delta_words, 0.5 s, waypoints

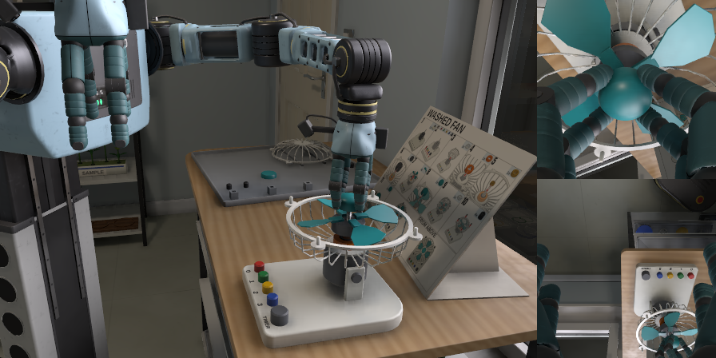R -174 112 485, 0 100 0, -25 0 97, 112, tips 19 -66 131, 19 66 131, -19 66 131, -19 -66 131. L 137 291 704, 0 100 0, 31 0 95, 16, tips 19 15 130, 19 -17 130, -19 -17 131, -19 15 130. Base. Camera 483, 0 34 94, 100 -1 0

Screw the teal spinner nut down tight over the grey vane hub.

R right 0 tipaway 0i500500500 L left 1 down 12 near 1 tipaway 0 close 15t499490496i501517493m501518493r501483493 B500500500
